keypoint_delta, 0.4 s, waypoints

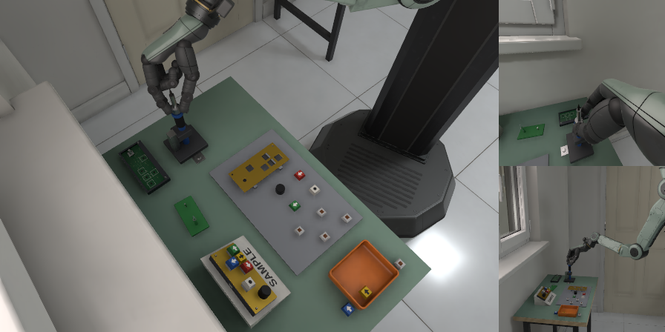R -153 555 437, 4 83 -56, -100 -1 -8, 1, tips 20 40 148, 22 69 150, 8 52 81, -13 49 71. Camera 1492, -1 88 48, 100 2 0

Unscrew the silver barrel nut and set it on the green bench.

R478499495535501514546501505t505541480i508461479m500501496r499502496
